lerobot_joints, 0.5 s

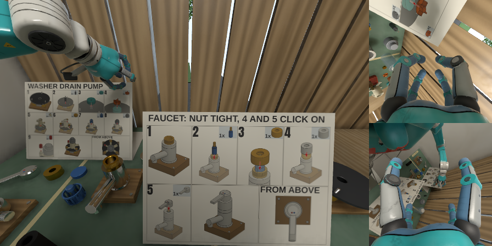R joints 57 45 -9 117 123 -82 58, 321 -104 559, -23 87 -43, 93 33 18, 126, tips 0 -73 123, 72 0 123, 0 72 123, -72 0 123. L joints 27 65 -32 128 -159 75 144, 508 353 302, 81 12 -57, -1 98 19, 31, tips 0 22 123, 22 0 123, 0 -22 123, -23 0 123. Torso joints 579. Base. Camera 160 30 396, 81 28 -52, 33 -94 0
{"right_j1.pos": 57.2, "right_j2.pos": 45.0, "right_j3.pos": -9.4, "right_j4.pos": 117.2, "right_j5.pos": 123.1, "right_j6.pos": -81.7, "right_j7.pos": 58.3, "right_grip.pos": 100, "right_thumb_x.pos": 0.0, "right_thumb_y.pos": -72.6, "right_thumb_z.pos": 123.2, "right_index_x.pos": 72.4, "right_index_y.pos": 0.0, "right_index_z.pos": 123.3, "right_middle_x.pos": 0.0, "right_middle_y.pos": 72.4, "right_middle_z.pos": 123.3, "right_ring_x.pos": -72.4, "right_ring_y.pos": 0.0, "right_ring_z.pos": 123.3, "left_j1.pos": 26.8, "left_j2.pos": 65.1, "left_j3.pos": -31.6, "left_j4.pos": 127.8, "left_j5.pos": -159.3, "left_j6.pos": 74.8, "left_j7.pos": 143.9, "left_grip.pos": 25, "left_thumb_x.pos": 0.0, "left_thumb_y.pos": 22.3, "left_thumb_z.pos": 123.4, "left_index_x.pos": 22.5, "left_index_y.pos": 0.0, "left_index_z.pos": 123.1, "left_middle_x.pos": 0.0, "left_middle_y.pos": -22.5, "left_middle_z.pos": 123.2, "left_ring_x.pos": -22.6, "left_ring_y.pos": 0.0, "left_ring_z.pos": 123.0, "t1.pos": 578.8, "forward.pos": 0.0, "left.pos": 0.0, "turn_left.pos": 0.0}

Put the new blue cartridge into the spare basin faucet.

{"right_j1.pos": 57.4, "right_j2.pos": 45.1, "right_j3.pos": -9.3, "right_j4.pos": 117.8, "right_j5.pos": 123.0, "right_j6.pos": -81.4, "right_j7.pos": 58.8, "right_grip.pos": 100, "right_thumb_x.pos": 0.0, "right_thumb_y.pos": -72.5, "right_thumb_z.pos": 123.2, "right_index_x.pos": 72.3, "right_index_y.pos": 0.0, "right_index_z.pos": 123.3, "right_middle_x.pos": 0.0, "right_middle_y.pos": 72.3, "right_middle_z.pos": 123.3, "right_ring_x.pos": -72.3, "right_ring_y.pos": 0.0, "right_ring_z.pos": 123.3, "left_j1.pos": 32.7, "left_j2.pos": 62.6, "left_j3.pos": -37.9, "left_j4.pos": 126.2, "left_j5.pos": -154.8, "left_j6.pos": 78.9, "left_j7.pos": 134.6, "left_grip.pos": 25, "left_thumb_x.pos": 0.0, "left_thumb_y.pos": 22.3, "left_thumb_z.pos": 123.4, "left_index_x.pos": 23.1, "left_index_y.pos": 0.0, "left_index_z.pos": 123.4, "left_middle_x.pos": 0.0, "left_middle_y.pos": -23.6, "left_middle_z.pos": 122.9, "left_ring_x.pos": -23.0, "left_ring_y.pos": 0.0, "left_ring_z.pos": 123.1, "t1.pos": 578.7, "forward.pos": 3.0, "left.pos": -0.2, "turn_left.pos": -0.5}
